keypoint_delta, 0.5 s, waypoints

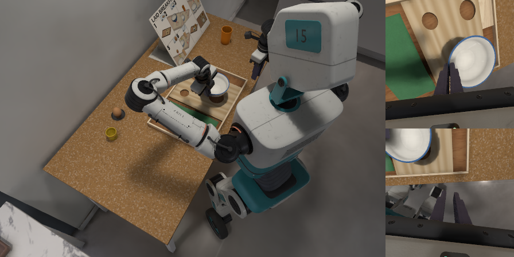R 311 952 836, 0 100 0, 64 0 77, 20. L 87 1007 770, 18 95 24, 58 -30 75, 4. Base. Camera 1116, 2 87 50, 100 -2 0

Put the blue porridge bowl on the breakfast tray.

R500500500 L514516495501501497506499504 B500500500
